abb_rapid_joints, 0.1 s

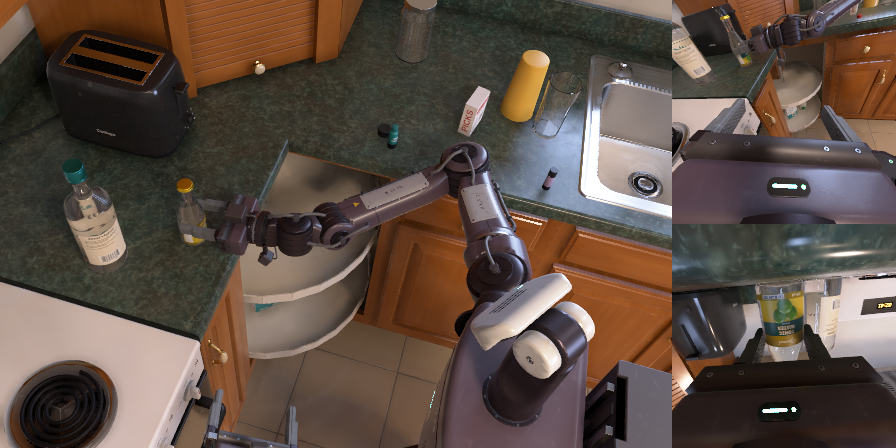R joints 63 73 -80 113 16 -35 77, 658 -280 452, 100 6 -8, -6 100 0, 53. L joints 26 70 -23 136 -37 14 -122, 408 46 462, 26 -91 -31, -94 -17 -29, 110. Torso joints 601. Camera 237 407 1494, 12 -59 -80, -96 -28 6
T_ROB_R: MoveAbsJ [63.2,73.0,-80.4,113.5,16.2,-35.1,76.5], vmax, fine, tool0;
T_ROB_R: g_MoveTo 52.9;
T_ROB_L: MoveAbsJ [26.1,70.5,-23.2,136.1,-37.0,14.5,-122.5], vmax, fine, tool0;
T_ROB_L: g_MoveTo 110.0;
Set_torso [601.1];

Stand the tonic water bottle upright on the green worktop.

T_ROB_R: MoveAbsJ [63.2,72.9,-80.3,113.4,16.0,-35.1,76.6], vmax, fine, tool0;
T_ROB_R: g_MoveTo 89.9;
